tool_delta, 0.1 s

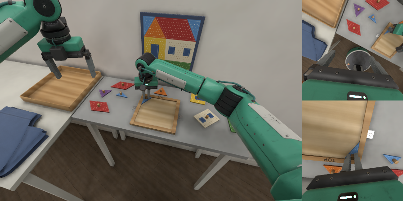R -25 526 542, -1 100 3, -100 -1 -6, 12. L -265 286 408, 0 100 0, 100 0 6, 110. Base. Camera 556, 0 72 70, 100 0 0

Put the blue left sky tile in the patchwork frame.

R499500500500500500488 L500500500 B500500500
